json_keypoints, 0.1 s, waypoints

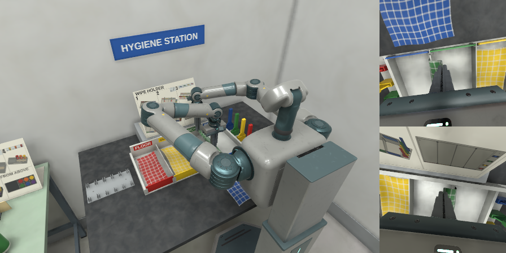R 656 52 95, 0 0 -100, 1 -100 0, 3. L 451 50 96, 0 -1 -100, -1 100 -1, 3. Base. Camera -380 573 982, 73 -33 -60, -43 -90 -4
{"right": {"points": [656.7, 52.7, 215.3, 656.2, 63.6, 95.3, 656.4, 41.1, 95.4]}, "left": {"points": [450.7, 50.8, 215.6, 450.5, 61.4, 95.5, 450.7, 38.9, 95.7]}, "base": [0.0, 0.0, 0.000]}

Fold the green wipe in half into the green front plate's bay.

{"right": {"points": [656.2, 77.5, 189.9, 656.2, 90.1, 70.0, 656.5, 66.1, 69.9]}, "left": {"points": [449.6, 76.8, 190.5, 449.9, 88.6, 70.5, 450.0, 64.5, 70.5]}, "base": [0.3, -0.6, 0.000]}
